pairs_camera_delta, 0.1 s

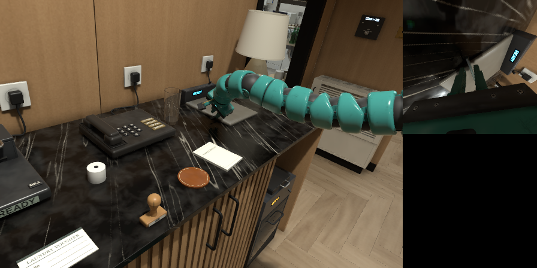R 60 -87 1135, -11 33 94, -61 -77 19, 19. Camera 506, 12 -87 -48

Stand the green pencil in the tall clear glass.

position x=-3 y=+2 z=+3 grip=-3
